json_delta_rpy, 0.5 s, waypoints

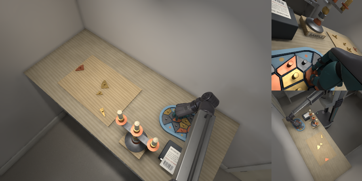R 690 323 46, 0 0 -100, -79 61 0, 8, tips 16 37 121, 24 62 123, 7 59 123, -8 30 72, -17 31 65. Base. Camera 272 253 971, 33 36 -87, 75 -66 1

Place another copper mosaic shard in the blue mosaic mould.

{"arm": {"position": {"x": -0.1, "y": 0.6, "z": -10.3}, "grip": 0.00, "thumb": {"thumb_x": 0.0, "thumb_y": 2.7, "thumb_z": -0.9}, "index": {"index_x": 0.0, "index_y": -0.1, "index_z": 0.1}, "middle": {"middle_x": -0.2, "middle_y": -2.6, "middle_z": -1.0}, "ring": {"ring_x": -0.3, "ring_y": -0.4, "ring_z": -0.5}, "little": {"little_x": 0.8, "little_y": 0.1, "little_z": 0.4}}, "base": {"forward": 0.0, "left": -0.1, "turn_left": 0.0}}
